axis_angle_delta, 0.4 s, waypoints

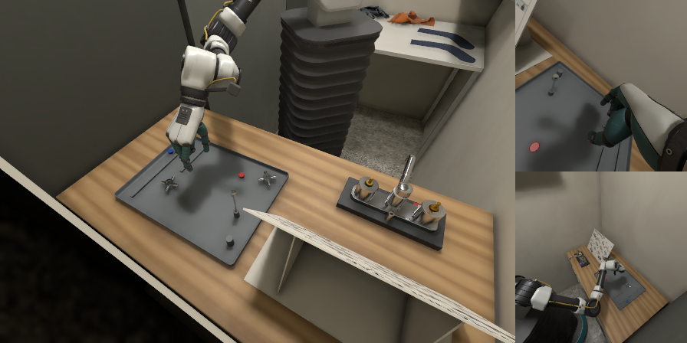R 466 -564 148, 1 1 -100, 78 -63 0, 39, tips 15 9 124, 15 84 125, 6 43 74, -10 41 66, -22 39 60. Base. Camera 922 -487 589, -64 11 -76, 22 97 -4

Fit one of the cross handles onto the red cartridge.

position: -3.1 -8.9 -1.4; rotation: 0.00 0.02 -1.00 22.7; gripper: 4.0; thumb: 0.0 0.0 0.0; index: 0.0 0.1 0.0; middle: 0.0 0.0 0.1; ring: 0.0 0.0 0.0; little: 0.0 0.0 0.0
base: 0.0 0.0 0.0
